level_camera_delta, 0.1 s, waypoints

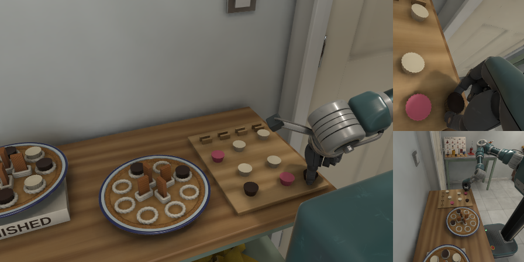R 258 497 573, 1 100 2, 36 -3 93, 16, tips 15 24 124, 15 68 126, 6 43 74, -10 40 66, -21 39 60. Base. Camera 528, 0 56 83, 100 0 0

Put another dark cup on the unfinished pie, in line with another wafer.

R500500500500500500499t500501500i500497500m500500500r500500500l500500500 B500500500
